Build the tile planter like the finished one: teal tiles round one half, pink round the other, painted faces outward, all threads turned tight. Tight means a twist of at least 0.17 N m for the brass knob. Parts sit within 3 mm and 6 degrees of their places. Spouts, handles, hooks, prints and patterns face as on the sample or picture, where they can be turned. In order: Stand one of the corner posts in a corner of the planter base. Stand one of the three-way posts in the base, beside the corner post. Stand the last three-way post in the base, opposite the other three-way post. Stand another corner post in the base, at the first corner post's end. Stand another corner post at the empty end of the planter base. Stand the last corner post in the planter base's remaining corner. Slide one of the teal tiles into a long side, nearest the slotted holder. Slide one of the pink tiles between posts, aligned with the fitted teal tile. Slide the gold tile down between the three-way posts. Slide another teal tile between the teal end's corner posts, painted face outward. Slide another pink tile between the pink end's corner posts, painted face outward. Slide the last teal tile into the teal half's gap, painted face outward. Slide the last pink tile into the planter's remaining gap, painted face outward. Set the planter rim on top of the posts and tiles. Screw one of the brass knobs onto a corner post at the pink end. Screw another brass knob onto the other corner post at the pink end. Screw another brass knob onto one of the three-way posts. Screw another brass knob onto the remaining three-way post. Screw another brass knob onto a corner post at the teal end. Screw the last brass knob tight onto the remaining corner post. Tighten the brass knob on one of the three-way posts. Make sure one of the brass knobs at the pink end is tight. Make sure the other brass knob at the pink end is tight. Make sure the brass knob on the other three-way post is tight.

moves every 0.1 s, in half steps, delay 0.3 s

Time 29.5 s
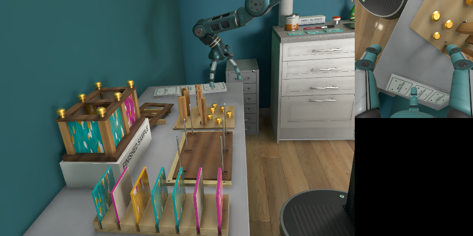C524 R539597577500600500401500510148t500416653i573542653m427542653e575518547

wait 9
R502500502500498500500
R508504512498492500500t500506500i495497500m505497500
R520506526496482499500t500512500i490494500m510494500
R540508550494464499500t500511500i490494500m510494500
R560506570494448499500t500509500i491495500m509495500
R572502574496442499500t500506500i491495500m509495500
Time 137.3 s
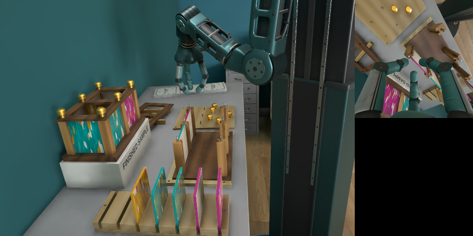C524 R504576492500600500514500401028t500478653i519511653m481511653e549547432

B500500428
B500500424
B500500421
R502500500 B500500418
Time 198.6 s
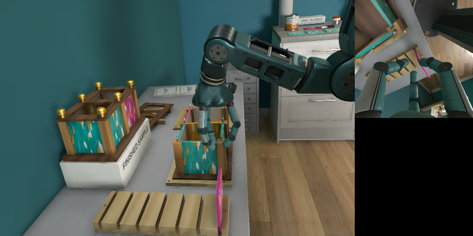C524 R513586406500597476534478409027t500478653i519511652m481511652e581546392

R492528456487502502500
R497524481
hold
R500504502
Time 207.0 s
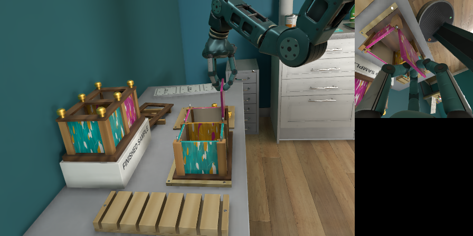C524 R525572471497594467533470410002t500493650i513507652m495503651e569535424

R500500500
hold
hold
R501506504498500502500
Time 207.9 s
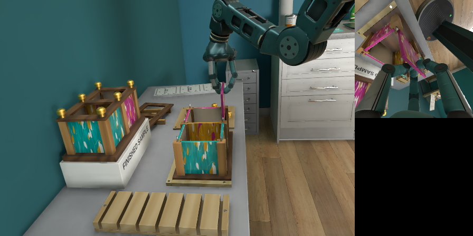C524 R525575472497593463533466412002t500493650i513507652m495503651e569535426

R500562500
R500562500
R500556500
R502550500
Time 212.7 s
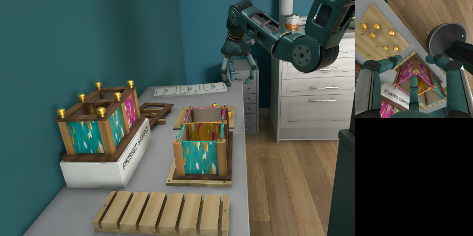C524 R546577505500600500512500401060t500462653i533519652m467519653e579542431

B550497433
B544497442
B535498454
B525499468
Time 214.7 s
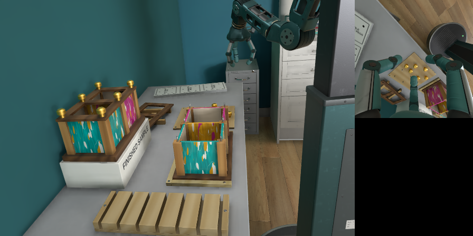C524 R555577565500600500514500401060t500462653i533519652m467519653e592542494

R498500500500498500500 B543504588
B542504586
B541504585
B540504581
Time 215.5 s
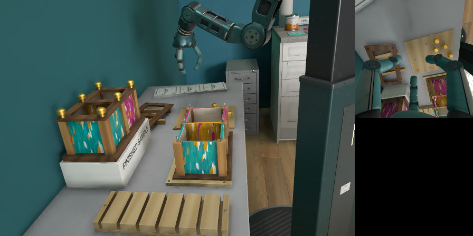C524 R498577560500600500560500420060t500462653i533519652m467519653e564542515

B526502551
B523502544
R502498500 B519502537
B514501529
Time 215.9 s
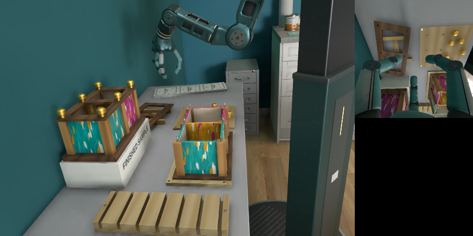C524 R477577551500600500574500433060t500462653i533519652m467519653e551542519

R502500500500502500500 B510501520
B506501512
R504498501
hold
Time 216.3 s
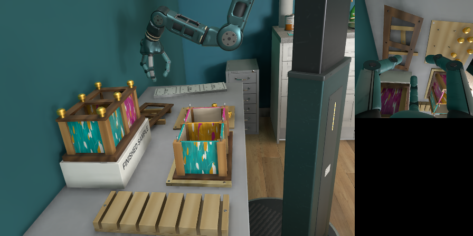C524 R467577545500600500580500440060t500462653i533519652m467519653e543542521

hold
hold
hold
hold
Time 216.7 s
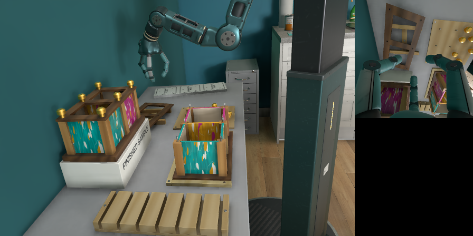C524 R467577545500600500581500441060t500462653i533519652m467519653e541542521

hold
hold
R493512503500502500500 B500500500
R484530507500506500500
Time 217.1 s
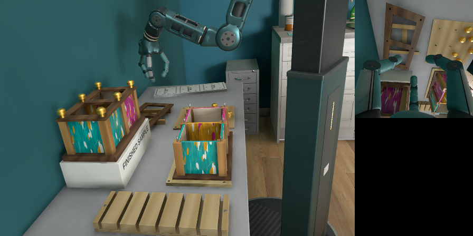C524 R466577544500600500581500441060t500462653i533519652m467519653e541542521

R471558515498514500500
R460582521496522501500
R451596524496526501500
R451600524497526504500
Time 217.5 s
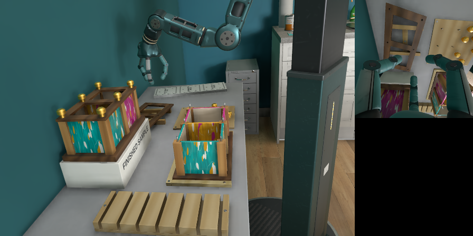C524 R464581545500600500579500439060t500462653i533519652m467519653e540541521

R458594521497524504500
R469582515497520504500
R482558509497512504500
R493536503
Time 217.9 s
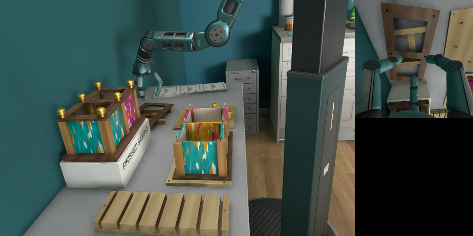C524 R455601550500600497567498426060t500462653i533519652m467519653e532538523

R500516500500502502500
hold
hold
hold
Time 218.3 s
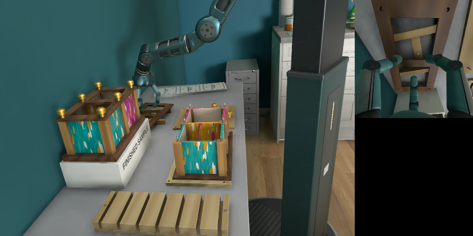C524 R452612551498600495561497421060t500462653i533519652m467519653e525533526

hold
R500508502
R502516502t500503500i498499500m502499500
R502528502t500506500i496498500m504497500
R500536502
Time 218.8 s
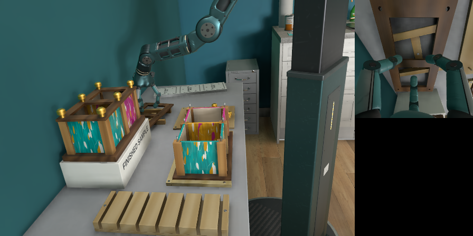C524 R452612551498600495561497421060t500462653i533519652m467519653e525533526

R498534502502500500500t500506500i496498500m504497500
R500524500t500506500i496498500m504497500
Rt500506500i496498500m501500500
Rt500506500i496498500
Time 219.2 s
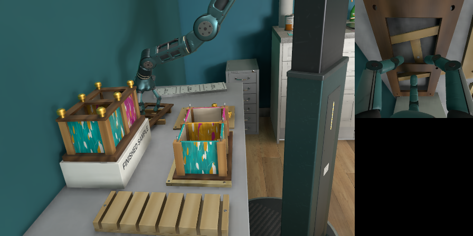C524 R452617552498600495561497421052t500467653i530518652m470517652e522531526

R500500500t500505500i496498500
Rt500505500i496498500
Rt500505500i496498500
Rt500505500i496498500
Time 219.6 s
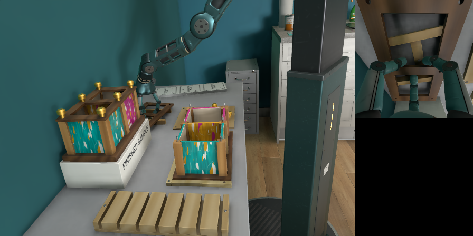C524 R452620552498600496561498421043t500474653i526515652m472516653e520530527

Rt500505500i496498500
Rt500505500i496498500
Rt500506500i496498500
Rt500506500i496498500
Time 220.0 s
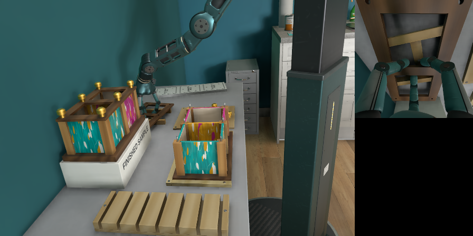C524 R452620552498600496561498421036t500480653i522513652m471517653e519529527

Rt500506500i496498500
Ri496498500
Rt500501499i496497500
Ri496497500
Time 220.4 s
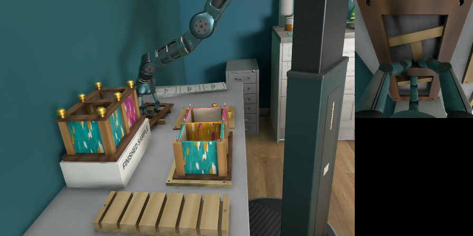C524 R452620552498600496561498421029t500486653i517510652m471517653e519529527

Ri495497500
Ri495497500
Ri495497500
Ri495497500
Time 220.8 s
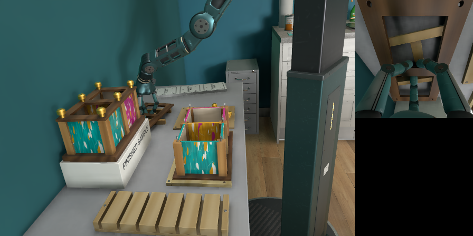C524 R452620552498600496561498421024t500488653i513507653m470517653e519529527

Ri494497499
Rt500504498i494496496m506496498
Rt500508496i490494492m512493496
Rt500510495i487492490m516491494
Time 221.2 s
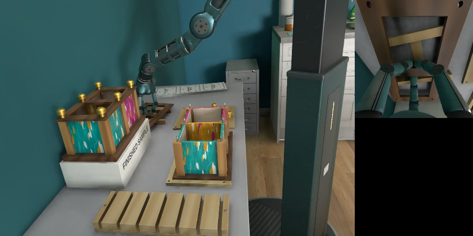C524 R452620552498600496561498421022t500488653i509505654m470518653e519529527

hold
hold
hold
R500498500
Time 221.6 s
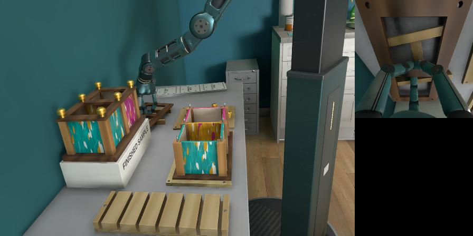C524 R452620552498600496561498421016t500492651i506504652m470517652e519529527

hold
R500498500
hold
Ri489493493
hold
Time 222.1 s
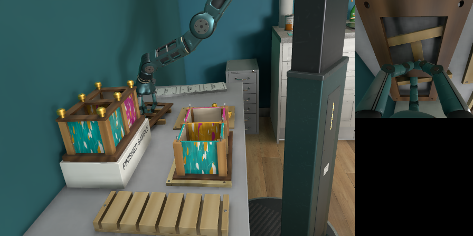C524 R452620552498600496561498421016t500492651i506503652m470517652e520530527

R500494500
R500486500
R504470501500502500500
R512454500500504500500
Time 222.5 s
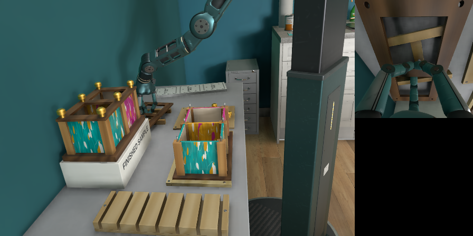C524 R452620552498600496561498421016t500492651i506504652m470517652e520530527

R527440497500506500500
R550438493500508500500
R570438484498510500500
R582440474498514500500
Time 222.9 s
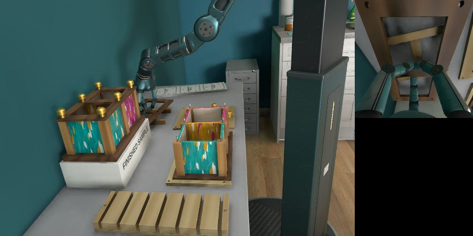C524 R453615552498600496560498420016t500492651i506504652m470517652e525533526

R586440461498518500500
R586444451498520498500
R584448442498518498500
R583452436498516498500
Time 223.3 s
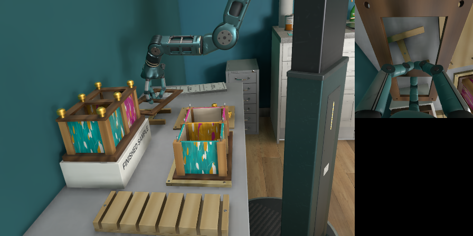C524 R466602549497600496554498416016t500492651i506504652m470517652e541542521

R580456429498512498500
R575458424
R568462415498496500500
R558468407498486500500
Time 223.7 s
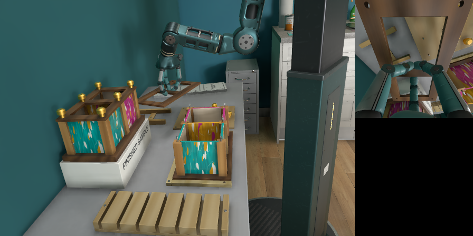C524 R484591537497600495543497410016t500492650i506504652m470517652e557546516

R545476398500482500500
R536482393500482500500
R527488387500482500500i489494493
R521492384500482500500
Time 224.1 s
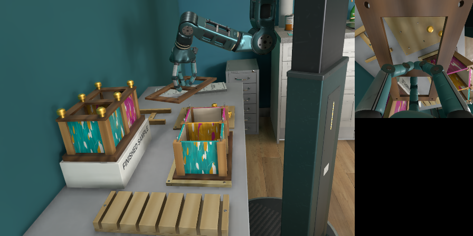C524 R498583520498600495544496410016t500492650i506504652m470517652e569547515

R517494383498480500500
R515498383498478502500
R515502383498478502500
R512506386498476502500m516491494
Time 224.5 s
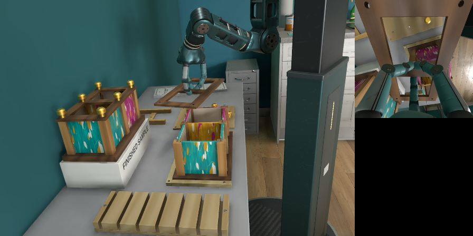C524 R505580498498600496555498417016t500492650i506504652m470517652e570547515

R510512402498478502500
R508520424498482502500
R505522452498488500500
R502520478
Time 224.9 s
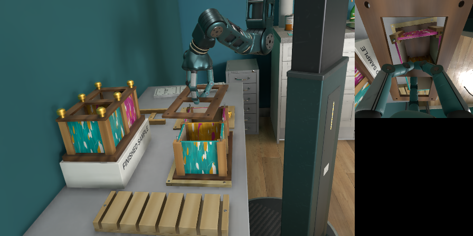C524 R509581475498600495568498426016t500492650i506504652m470517652e564546509

R499512494
hold
hold
R500500500
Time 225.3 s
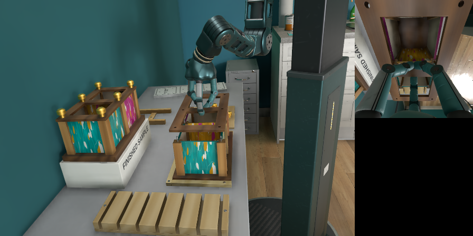C524 R510585464498600495574498433016t500492650i506504652m470517652e562546505

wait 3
R500502502500498500500
R499506504
R501508504500496502500
R502510502500498502500
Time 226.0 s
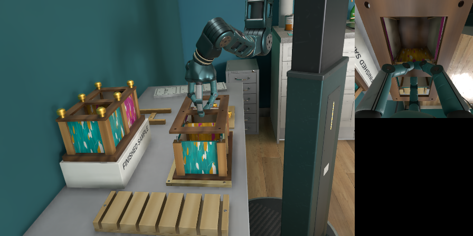C524 R510586464498600494574497433016t500492650i506504652m470517652e563546505

R500510500
R500510500
R500510500i490494494
R500512500
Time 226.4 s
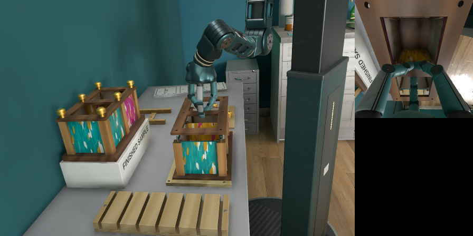C524 R510587464498600494576498435016t500492650i506504652m470517652e564546507

R500512500
R500510500
R500510500
R500510500
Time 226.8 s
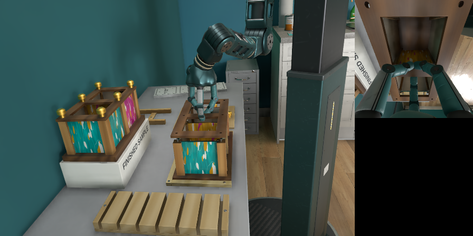C524 R510590464498600494575498434016t500492650i506504652m470517652e564546507

R500510502
R500510502
R500510500
hold
